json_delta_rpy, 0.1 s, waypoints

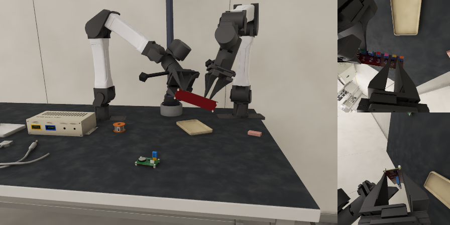R 315 19 157, 79 38 -48, -38 -31 -87, 39. L 299 113 146, 19 -36 -91, 2 93 -36, 16. Camera 1138 -41 325, -96 2 -27, 3 100 -1

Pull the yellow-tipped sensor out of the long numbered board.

{"right": {"position": {"x": -0.3, "y": -0.3, "z": -0.8}, "grip": 0.45}, "left": {"position": {"x": 3.0, "y": -2.0, "z": -3.0}, "rotation": {"roll": 0.5, "pitch": 0.2, "yaw": -0.2}}}
